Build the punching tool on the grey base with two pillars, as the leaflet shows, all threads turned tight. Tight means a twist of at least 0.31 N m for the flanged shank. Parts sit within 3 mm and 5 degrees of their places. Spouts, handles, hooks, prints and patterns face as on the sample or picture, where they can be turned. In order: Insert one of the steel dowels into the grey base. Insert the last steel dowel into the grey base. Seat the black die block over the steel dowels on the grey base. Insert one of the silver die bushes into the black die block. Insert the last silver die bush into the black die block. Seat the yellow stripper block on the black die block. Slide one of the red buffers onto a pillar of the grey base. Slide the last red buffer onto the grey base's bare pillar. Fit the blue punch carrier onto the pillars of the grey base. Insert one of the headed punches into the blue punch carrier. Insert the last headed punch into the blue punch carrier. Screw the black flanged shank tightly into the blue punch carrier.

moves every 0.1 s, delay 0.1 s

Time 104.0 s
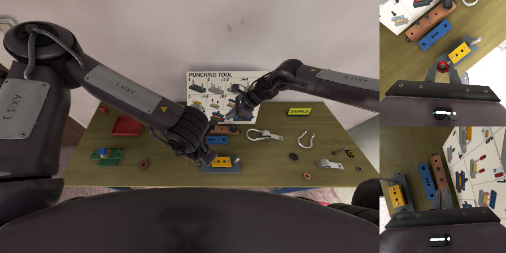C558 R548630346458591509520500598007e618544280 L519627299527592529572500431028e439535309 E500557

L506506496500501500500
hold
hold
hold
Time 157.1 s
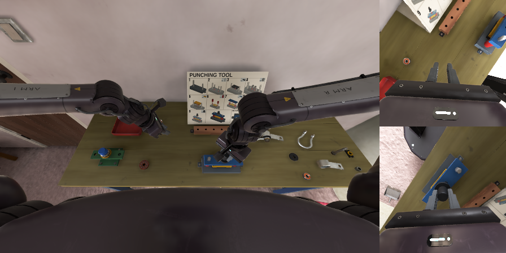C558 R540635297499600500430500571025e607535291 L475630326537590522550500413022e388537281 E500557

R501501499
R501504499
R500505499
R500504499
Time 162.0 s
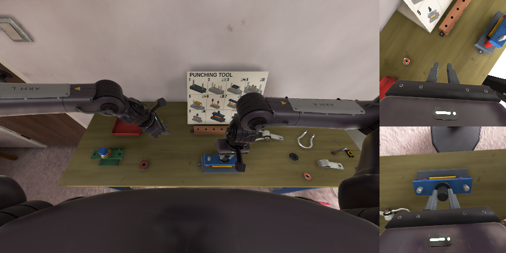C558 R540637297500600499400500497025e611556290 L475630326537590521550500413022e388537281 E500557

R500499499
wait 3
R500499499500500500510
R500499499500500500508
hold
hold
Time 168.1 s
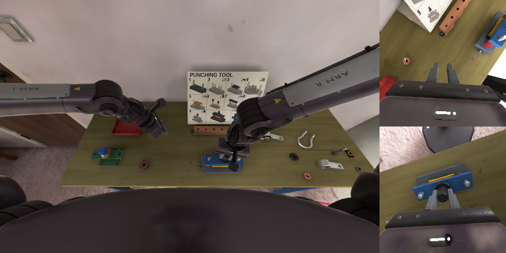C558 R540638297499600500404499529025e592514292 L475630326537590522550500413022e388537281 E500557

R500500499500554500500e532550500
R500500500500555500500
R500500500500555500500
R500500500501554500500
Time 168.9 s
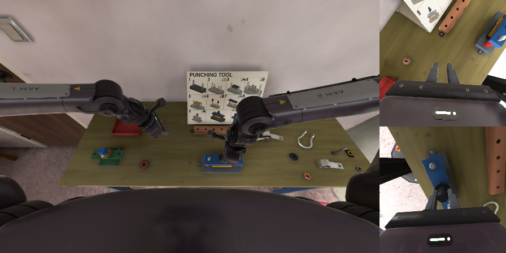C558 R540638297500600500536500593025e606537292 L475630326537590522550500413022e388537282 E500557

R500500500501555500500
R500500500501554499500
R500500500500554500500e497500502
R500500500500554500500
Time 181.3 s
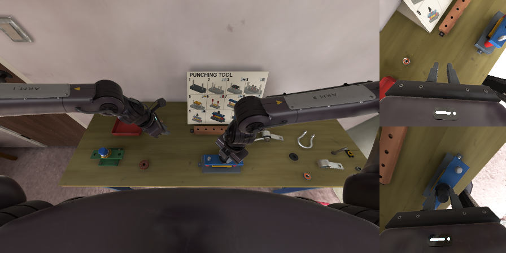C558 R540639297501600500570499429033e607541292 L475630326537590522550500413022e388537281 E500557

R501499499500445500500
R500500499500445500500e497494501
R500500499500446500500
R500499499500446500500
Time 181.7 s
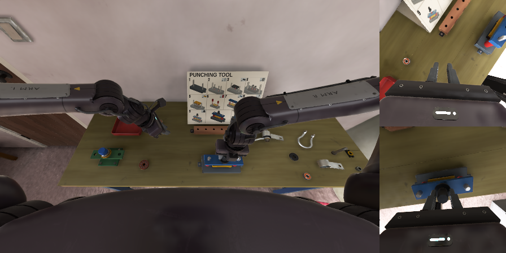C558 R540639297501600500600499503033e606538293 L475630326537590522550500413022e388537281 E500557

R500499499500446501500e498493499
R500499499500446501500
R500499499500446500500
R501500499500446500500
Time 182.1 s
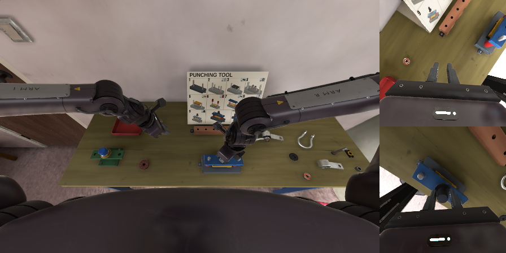C558 R540639297500600501566500575033e605535293 L475630326537590522550500413022e388537281 E500557

R500500499500446500500
R500499499500446500500e503503499
R500499499500446500500
R501500499500446500500
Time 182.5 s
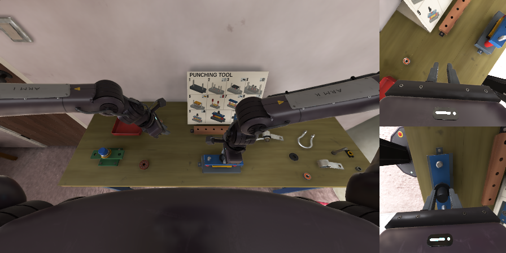C558 R540639297500600500490500600033e605535292 L475630326537590522550500413022e388537281 E500557

R500500499500445500500
R500499499500446500500e498492500
R500499499500449500500
R500499499500462500500
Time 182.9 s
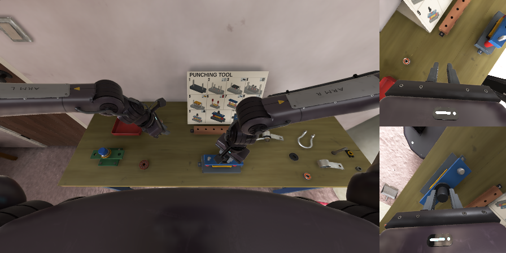C558 R540639297499600500421499561033e605533292 L475630326537590522550500413022e388537281 E500557

R500500498500476500500
R500500499500483500500
R500500499500485500500e497492501
R500499499500485500500e488479502
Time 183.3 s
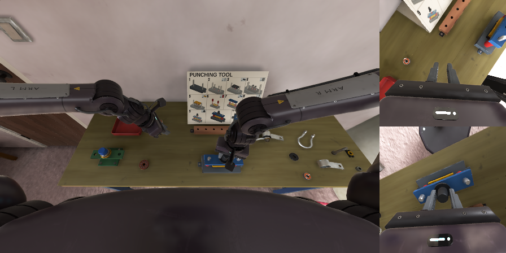C558 R540639297499600500404499528033e604532292 L475630326537590522550500413022e388537281 E500557

R498500498500484500500e468456503
R499500498500486500500e449439500
R501498500e462457496
R501498500500498500500
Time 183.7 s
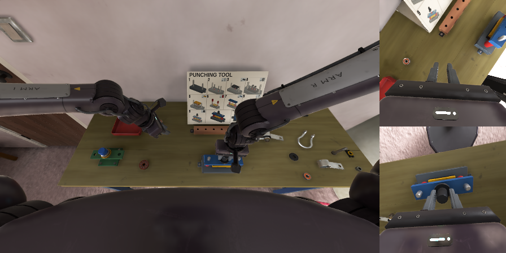C558 R540639297500600500400500506033e591515293 L475630326537590522550500413022e388537281 E500557

hold
R502500499500500500467
hold
hold
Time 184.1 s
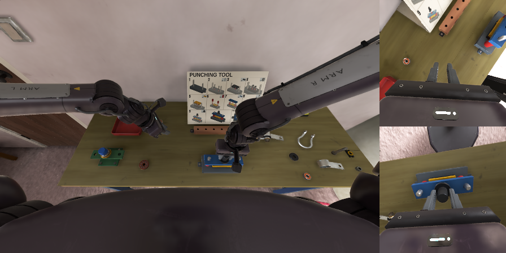C558 R540639297500600500400500506033e587511292 L475630326537590522550500413022e387537281 E500557

hold
hold
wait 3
R500500499500523500500e522522503
R500500499500545500500e540543503
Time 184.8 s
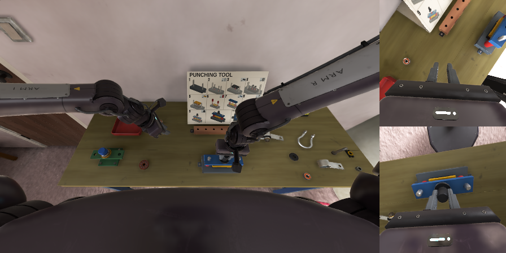C558 R540639297500600500400500506025e587511292 L475630326537590522550500413022e388537281 E500557

R501500499500554501500e541552500
R500500500500555500500e532550500
R500500500500555500500
R500500500501555500500
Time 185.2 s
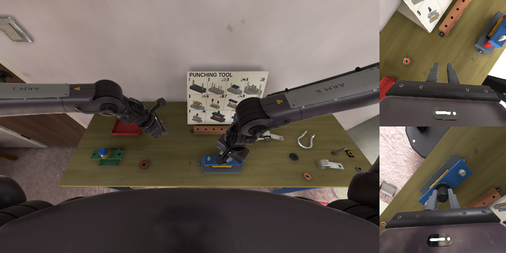C558 R540639297499600500430500572025e603531292 L475630326537590522550500413022e387537281 E500557

R500500500501555500500
R500500500501555500500
R500500500501554500500
R500500500501554500500
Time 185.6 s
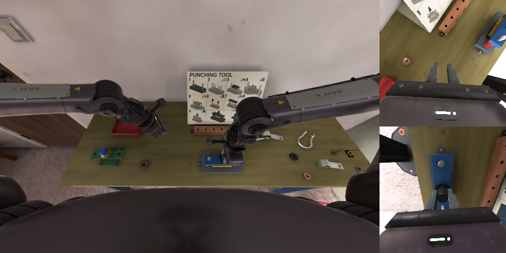C558 R540639297499600500506500600025e606536292 L475630326537590522550500413022e388537281 E500557

R500500500500554500500e499504501
R500500500500554500500
R500500500500555499500
R500500500500555499500e498501503
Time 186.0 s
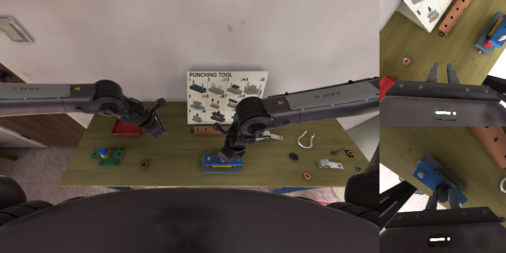C558 R540639297500600500577500564025e607539292 L475630326537590522550500413022e388537282 E500557

R501500500500554499500
R501500500501554499500e498501502
R501500500501554499500
R501500500500554499500
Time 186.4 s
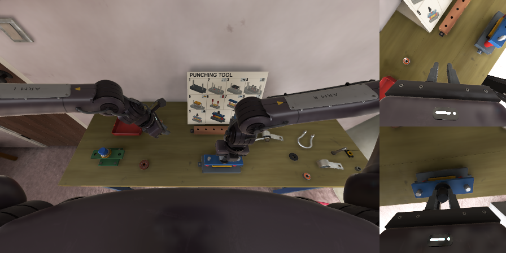C558 R540639297500600500599500487025e607540292 L475630326537590522550500413022e388537282 E500557

R501500500500555500500e500505500
R501500500500554500500
R501500500500554500500
R501500500500555500500e500505500
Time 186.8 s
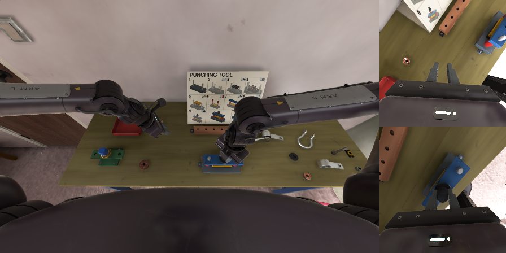C558 R540639297500600500558500419025e608542292 L475630326537590522550500413022e388537282 E500557

R501500500500555500500
R501500499500554500500
R501500499500554500500e502501499
R501500499500554500500e500494500
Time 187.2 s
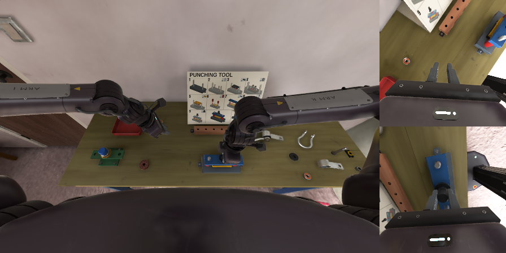C558 R540639297500600500480500402025e608545292 L475630326537590522550500413022e388537281 E500557

R501500499500554500500e500495500
R501500499500554500500
R500500499500554501500
R500500499500551501510e502505498
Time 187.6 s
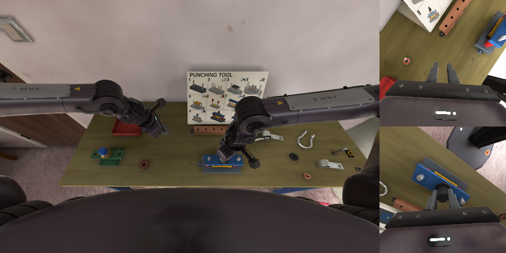C558 R540639297500600499415500448025e608544292 L475630326537590522550500413022e388537281 E500557

R500500499500532501508
hold
hold
hold
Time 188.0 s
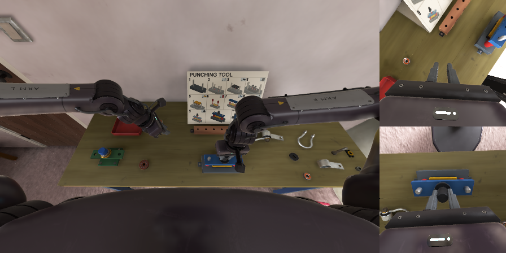C558 R540639297500600499400500495026e609545291 L475630326537590522550500413022e388537281 E500557

hold
R500499499500500500500
hold
hold
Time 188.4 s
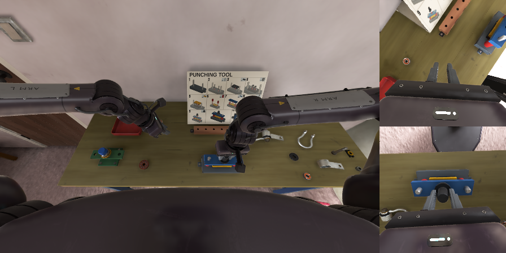C558 R540639297499600499400499494033e609545291 L475630326537590522550500413022e387537281 E500557

hold
R500499499500477500500
R500499499500454500500e497496502
R500500499500447500500
R501500499500446500500e497493502
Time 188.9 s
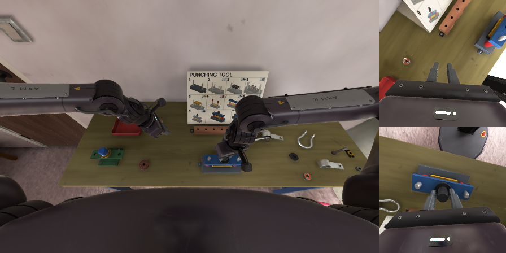C558 R540639297500600499408499461033e608544291 L475630326537590522550500413022e388537281 E500557

R501500498500446500500
R500499499500446500500
R500499499500445500500e497494502
R500499499500446500500
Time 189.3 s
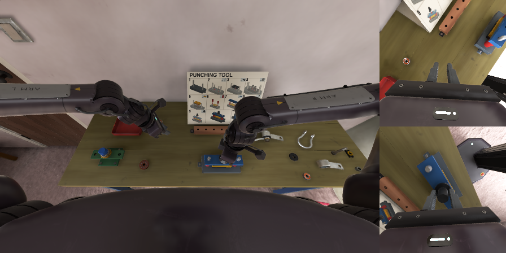C558 R540639297500600499465499406033e607542292 L475630326537590522550500413022e388537281 E500557

R500500499500446500500
R501500499500446500500e498493501
R501499499501446500500
R500499499500445500500
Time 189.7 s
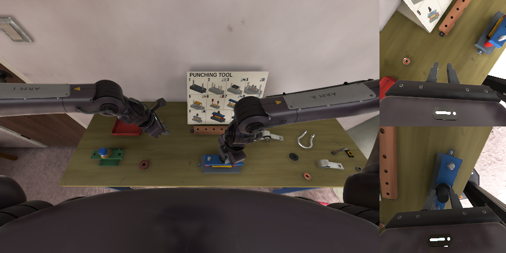C558 R540639297501600499545499411033e606539293 L475630326537590522550500413022e388537281 E500557

R500499499500445500500e497493501
R500500499500446501500
R500500499500446500500
R500499499500446500500e496492501
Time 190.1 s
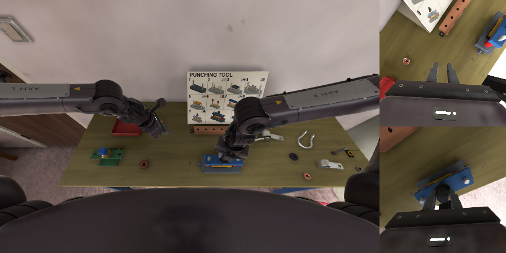C558 R540639297501600500596499473033e605537293 L475630326537590522550500413022e388537281 E500557

R500499499500446500500
R500500499500446500500e501500500
R500500499500445500500
R501500499500446500500
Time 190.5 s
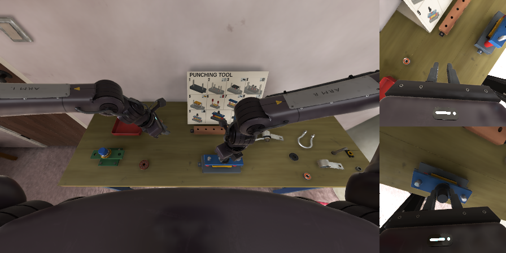C558 R540639297501600501586499552033e604535293 L475630326537590522550500413022e388537281 E500557

R500499499500446500500
R500499499500445500500e502501499
R500499499500445500500e506508498
R500500499500446500500
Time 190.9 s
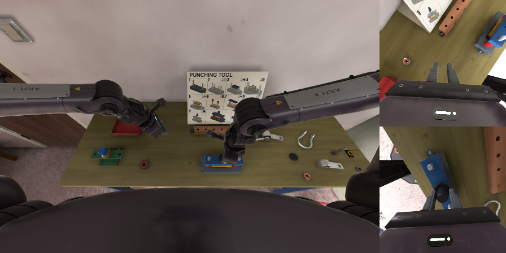C558 R540639297500600501520499598033e605534293 L475630326537590522550500413022e388537281 E500557

R500500499500446500500
R500499499500446500500
R500499499500446500500e497492500
R500500499500448500500
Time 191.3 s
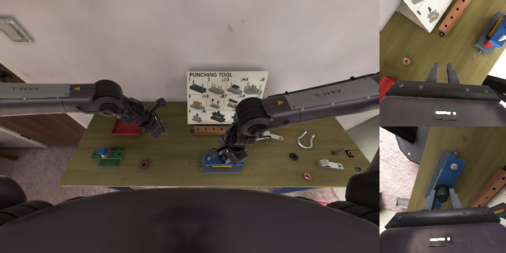C558 R540639297499600501442499581033e605535292 L475630326537590522550500413022e388537281 E500557

R500500499500461500500
R500499498499475500500
R501499498500481500500
R500500499500483500500e493488502
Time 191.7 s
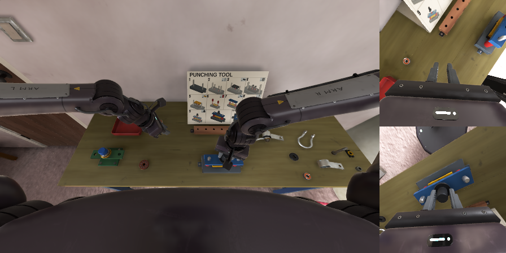C558 R540639297499600500406499534033e604532292 L475630326537590522550500413022e388537281 E500557

R498500499500483500500e472460504
R498499499500483500500e446434502
R500498499500489499500e453448498
R501498499
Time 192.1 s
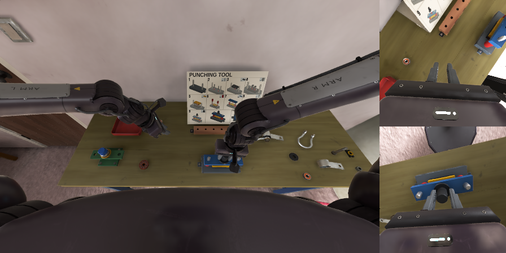C558 R539640297499600499400499508033e591516293 L475630326537590522550500413022e387537281 E500557

hold
R502500499500501501467
hold
hold
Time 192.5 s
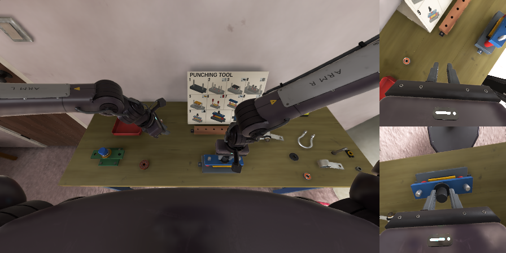C558 R540639297500600499400500505033e587511292 L475630326537590522550500413022e388537281 E500557

hold
hold
hold
R501500499500520500500e520519502
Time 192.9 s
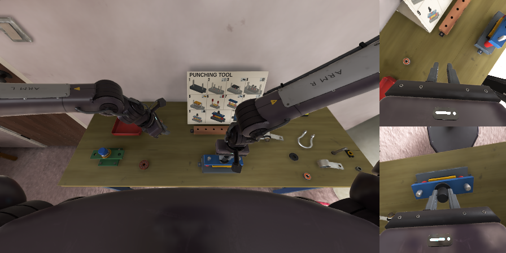C558 R540639297500600499400500506025e587511292 L475630326537590522550500413022e388537281 E500557

R501500499500540500500e538540502
R501500500500547500500e540550501
R500500500500548500500e533553500
R501500500501549500500e524545498
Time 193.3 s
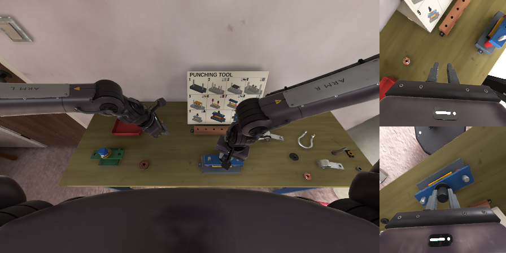C558 R540639297499600500413500550025e600525293 L475630326537590522550500413022e388537281 E500557

R500500500501549500500
R500500500500549500500
R500500500501549500500
R500500500501549500500
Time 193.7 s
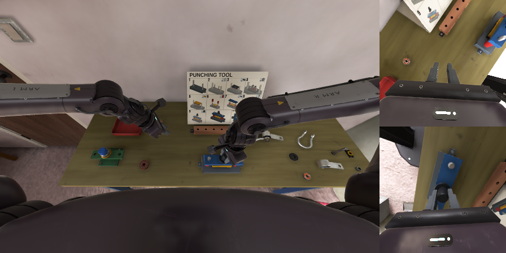C558 R540639297499600500470500595025e607538292 L475630326537590522550500413022e388537281 E500557

R500500499500494500500
hold
hold
hold
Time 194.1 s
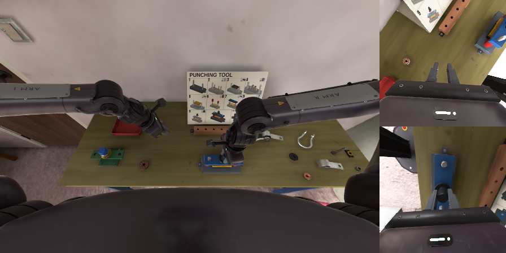C558 R540639297499600500485500599025e607540292 L475630326537590522550500413022e388537282 E500557

hold
R501500499500506500500
R501500500500514500500e500499500
R500500500500512500500
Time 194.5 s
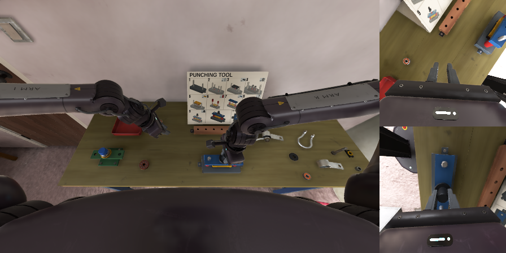C558 R540639297499600500487500599025e607540292 L475630326537590522550500413022e388537282 E500557

hold
R500500500500505500500
hold
hold
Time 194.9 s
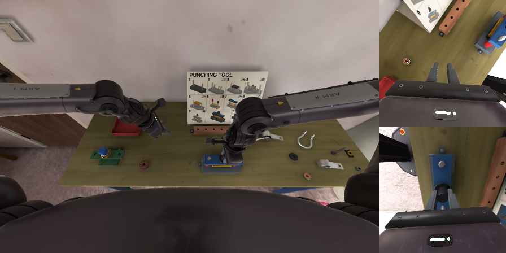C558 R540639297499600500495500600025e607539292 L475630326537590522550500413022e388537282 E500557

hold
R500500500500503500510
R500500500500502500508
hold
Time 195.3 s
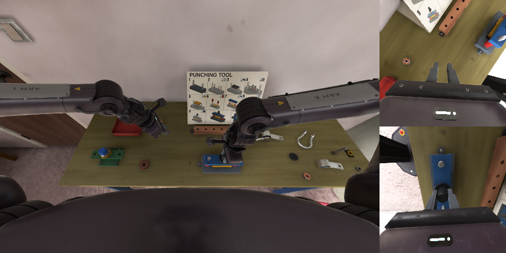C558 R540639297499600500496500600025e607539292 L475630326537590522550500413022e388537282 E500557

R500500499500502500500
hold
hold
R501499498
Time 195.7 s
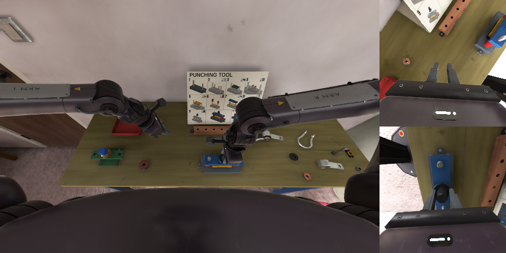C558 R540639297499600500498500600033e607539292 L475630326537590522550500413022e388537281 E500557

hold
hold
hold
R500487499
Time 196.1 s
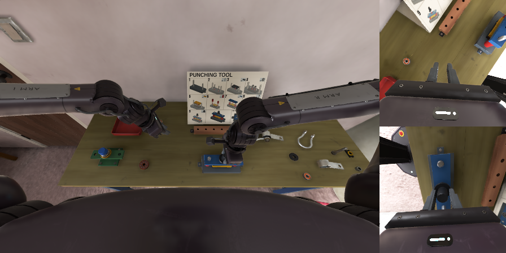C558 R540639297499600500498500600033e607539292 L475630326537590522550500413022e388537281 E500557

R501473500501500500500
R505466505503500499500
R512464511506500499515
R523470521508500499500e518483473
